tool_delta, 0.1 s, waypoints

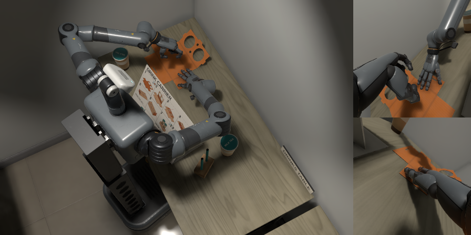R 4 1817 1039, -8 99 9, -53 -11 84, 47, tips 71 88 86, 34 146 93, 6 157 97, -22 148 93. L -91 1613 1112, 12 98 -15, -99 12 -4, 26, tips 17 -17 107, 27 -75 109, 6 -44 75, -13 -40 67. Base. Camera 1792, -4 90 43, 100 4 0

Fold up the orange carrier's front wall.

R497496510504498500501t499498501i500500500m500497505r500500500 L524554539496514513499t500500500i500501500m500500501r500500501 B501500500
